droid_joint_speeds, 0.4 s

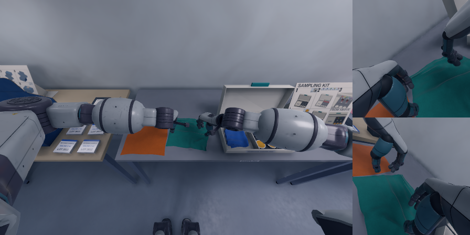R joints 71 63 -86 128 35 -54 53, 538 -167 71, 0 1 -100, 90 43 1, 41, tips 22 28 153, 30 89 154, 6 89 154. L joints 82 39 -98 123 28 -79 89, 562 19 73, 1 0 -100, -100 9 -1, 41, tips 21 -27 153, 30 -89 154, 6 -89 154. Torso joints 546. Base. Head 0 50. Camera 135 0 670, 64 0 -77, 0 -100 0

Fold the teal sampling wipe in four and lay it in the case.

[-0.19, -0.08, 0.08, 0.25, -0.43, -0.64, 0.80, 0.66, 0.000, 0.000, 0.000, 0.000, 0.000, 0.000, 0.000, 0.000, 0.000, -0.06, 0.09, -0.07, 0.24, -0.13, -0.05, 0.03, 0.65, 0.000, 0.000, 0.000, 0.000, 0.000, 0.000, 0.000, 0.000, 0.000, 0.000, 0.000, 0.000, 0.000, 0.00, 0.00]
